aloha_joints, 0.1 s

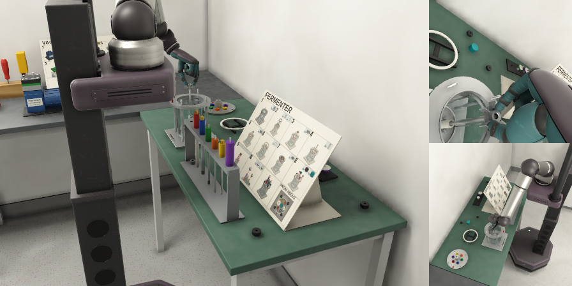R joints -77 58 -4 87 -41 60 119, 297 409 231, -5 -24 -97, 94 -34 4, 5, tips 15 33 124, 16 62 125, 7 45 63, -10 43 56, -22 42 51. Torso joints 936. Base. Camera -54 -1091 711, 26 86 -43, 96 -29 0
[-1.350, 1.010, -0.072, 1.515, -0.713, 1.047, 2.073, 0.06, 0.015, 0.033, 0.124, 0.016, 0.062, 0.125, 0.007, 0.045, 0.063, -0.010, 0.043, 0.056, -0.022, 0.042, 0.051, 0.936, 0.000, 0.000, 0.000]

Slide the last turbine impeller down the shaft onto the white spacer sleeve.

[-1.355, 1.019, -0.077, 1.522, -0.717, 1.028, 2.093, 0.00, 0.016, 0.044, 0.120, 0.018, 0.050, 0.121, 0.007, 0.045, 0.064, -0.010, 0.043, 0.056, -0.022, 0.042, 0.050, 0.936, 0.000, 0.000, 0.000]
